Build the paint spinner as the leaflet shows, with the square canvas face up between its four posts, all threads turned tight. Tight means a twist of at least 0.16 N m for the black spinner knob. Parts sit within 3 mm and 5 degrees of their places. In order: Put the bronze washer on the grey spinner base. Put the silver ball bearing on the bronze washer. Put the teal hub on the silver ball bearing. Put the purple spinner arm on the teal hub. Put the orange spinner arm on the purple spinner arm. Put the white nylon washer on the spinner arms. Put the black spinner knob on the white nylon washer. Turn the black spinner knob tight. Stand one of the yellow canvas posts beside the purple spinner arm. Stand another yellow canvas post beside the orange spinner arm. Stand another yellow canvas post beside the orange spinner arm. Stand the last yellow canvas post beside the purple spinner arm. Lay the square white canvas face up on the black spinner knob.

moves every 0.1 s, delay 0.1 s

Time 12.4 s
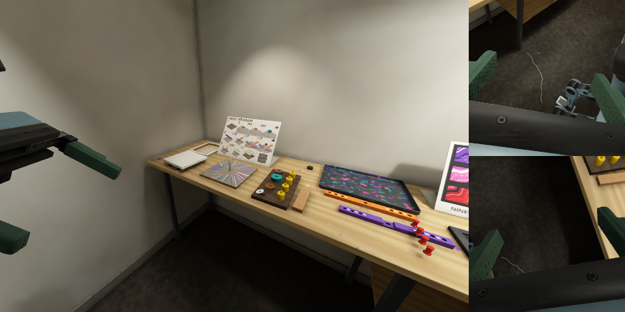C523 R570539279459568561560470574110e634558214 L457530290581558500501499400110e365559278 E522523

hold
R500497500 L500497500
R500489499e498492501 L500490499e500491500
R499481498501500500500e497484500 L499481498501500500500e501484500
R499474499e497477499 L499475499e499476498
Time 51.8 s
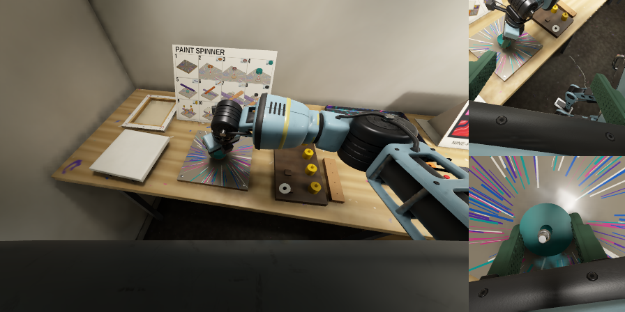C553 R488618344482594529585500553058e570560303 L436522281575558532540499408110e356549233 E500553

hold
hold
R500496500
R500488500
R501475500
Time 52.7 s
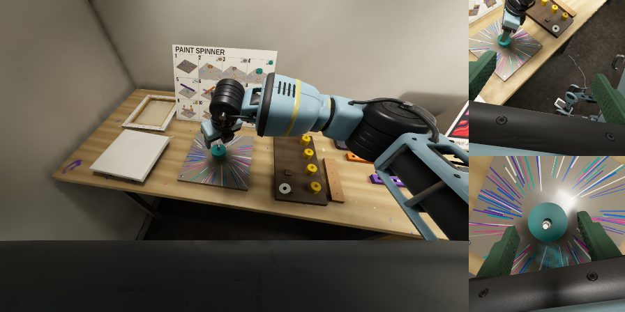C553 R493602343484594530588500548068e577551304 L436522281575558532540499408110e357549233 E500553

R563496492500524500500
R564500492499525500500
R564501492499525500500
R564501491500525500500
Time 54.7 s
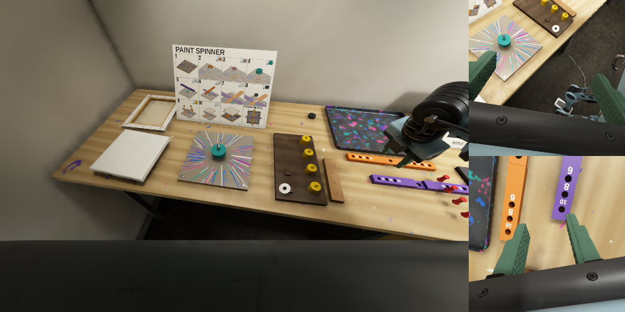C553 R629601321533594507521500402043e644547249 L436522281575558532540499408110e356549233 E500553

R547520492500520499500
R537521493501515500500e502499494
R524516495500509500500
R512509498500505499500
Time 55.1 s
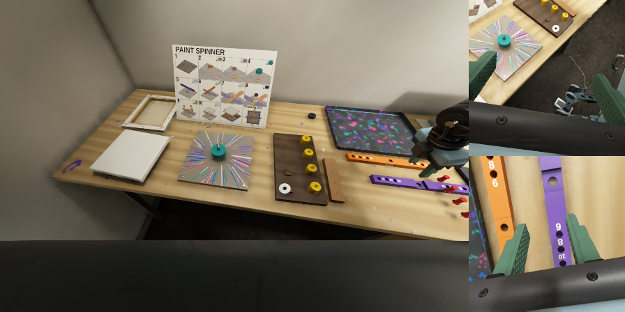C553 R651610317533594496489500401043e645547244 L436522281575558532540499408110e356549233 E500553

R504504500
hold
hold
hold
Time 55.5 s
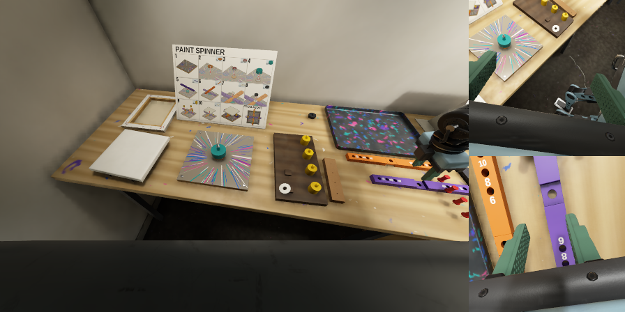C553 R653611317534594495486500401043e645547245 L436522281575558532540499408110e356549233 E500553

R501506497
R502513495
R503520494501500501500
R502525495
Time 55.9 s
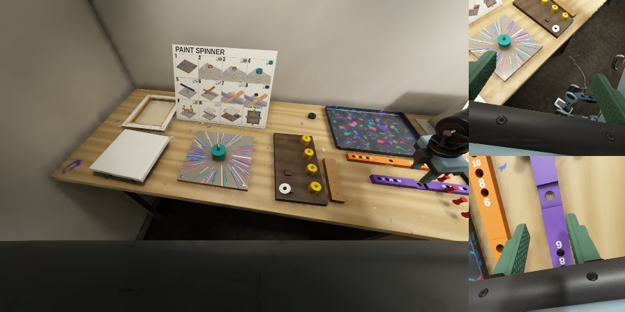C553 R654616315534594495486500401043e645548243 L436522281575558532540499408110e356549233 E500553

R501525497
R500521499
R500513500
R500506500
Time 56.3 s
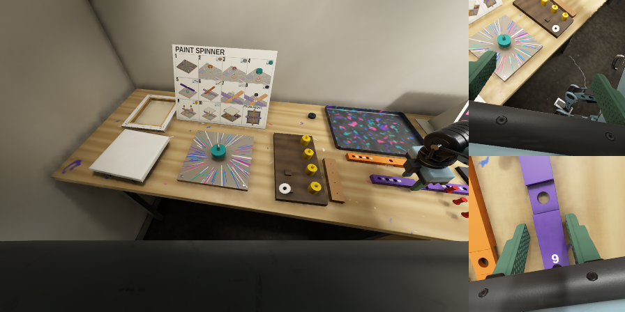C553 R654625314533594496486500401043e645550244 L436522281575558532540499408110e356549233 E500553

hold
hold
R500500500500500500460
R500500500500500500460
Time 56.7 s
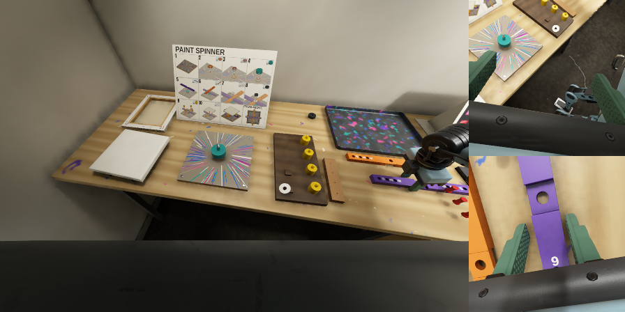C553 R654626314533594496486500401041e645550244 L436522281575558532540499408110e356549233 E500553

R500500500500500500467
hold
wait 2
R492500501
R483501503
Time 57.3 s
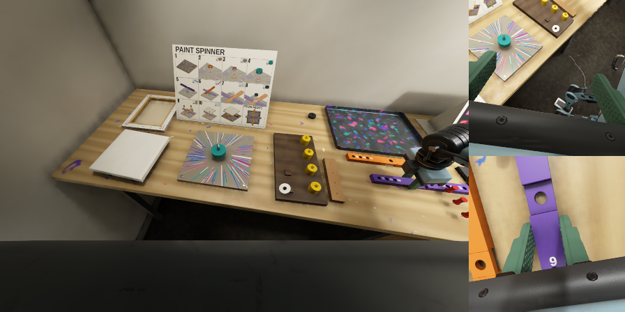C553 R654626314533594496486500401029e645550244 L436522281575558532540499408110e356549233 E500553

R477501504
R475500503
R475500503
R475500504
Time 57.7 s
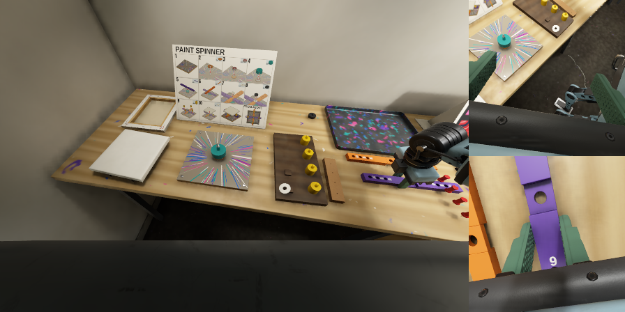C553 R645626315534594496486500401029e644551247 L436522281575558532540499408110e356549233 E500553

R475500504
R475500504
R478500503
R482500502
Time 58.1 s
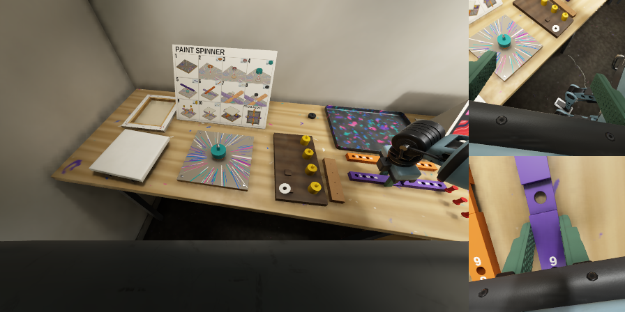C553 R633626317533594496486500401029e642553252 L436522281575558532540499408110e356549233 E500553

R489500501
hold
hold
hold
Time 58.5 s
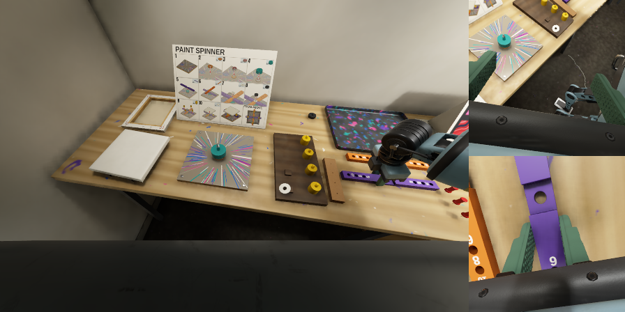C553 R629626318533594496486500401029e642554253 L436522281575558532540499408110e356549233 E500553

R501491500
R499481501e501492499
R493467502500495500500e502487498
R484457502500489500500
